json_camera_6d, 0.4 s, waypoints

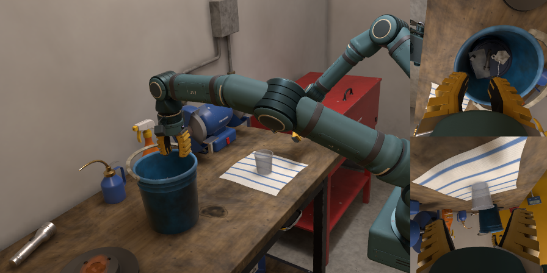R 290 -5 1496, -61 78 -12, 54 30 -79, 81. L -86 42 1154, 10 90 42, -91 -8 40, 34. Camera 758, -11 -90 -41
{"right": {"position": [0.290, -0.005, 1.496], "rotation": [0.577, 0.550, 0.604, 0.540, 0.298, -0.787], "gripper": 0.081}, "left": {"position": [-0.086, 0.042, 1.154], "rotation": [-0.399, 0.420, -0.815, -0.911, -0.085, 0.403], "gripper": 0.034}}

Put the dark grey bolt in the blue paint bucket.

{"right": {"position": [0.290, -0.005, 1.495], "rotation": [0.578, 0.548, 0.605, 0.539, 0.300, -0.787], "gripper": 0.081}, "left": {"position": [-0.052, -0.002, 1.112], "rotation": [-0.399, 0.422, -0.814, -0.911, -0.079, 0.406], "gripper": 0.073}}
